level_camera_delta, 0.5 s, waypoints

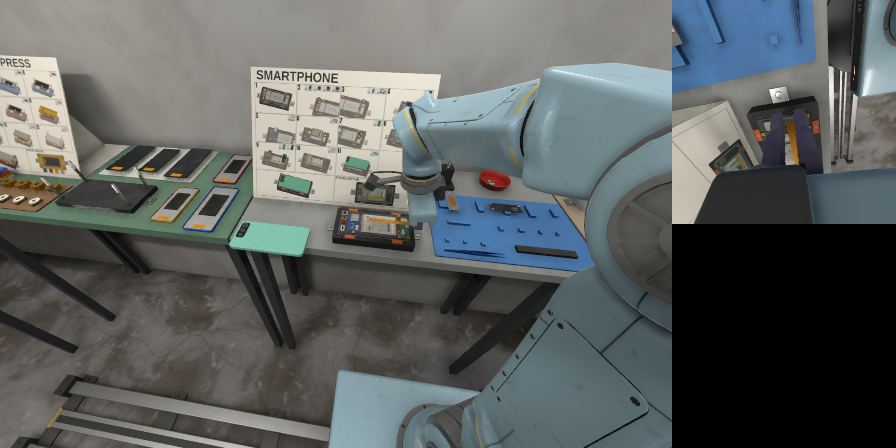R 170 367 370, 18 98 -3, -14 0 -99, 11. Base. Head 8 46. Camera 427, 0 72 70, 100 0 0

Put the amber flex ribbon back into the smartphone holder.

R478514500500500501489 B500499500
